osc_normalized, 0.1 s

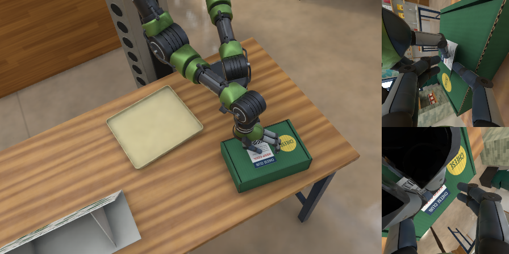R 697 -315 113, 52 23 -82, 75 34 57, 45, tips 0 -32 146, 12 30 146, -12 30 146. L 635 -293 117, 73 -52 -44, -36 25 -90, 22, tips 0 22 147, 12 -17 147, -12 -17 147. Base. Camera 895 -846 1141, -38 38 -84, 81 58 -10

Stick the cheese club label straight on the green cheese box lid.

[0.000, 0.000, 0.000, 0.000, 0.000, 0.000, 0.06, 0.000, 0.000, 0.000, 0.000, 0.000, 0.000, 0.000, 0.000, 0.000, 0.000, 0.000, 0.000, 0.000, 0.000, 0.000, 0.75, 0.000, -0.007, 0.002, 0.000, 0.000, 0.000, 0.000, 0.000, 0.000, 0.000, 0.000, 0.000]
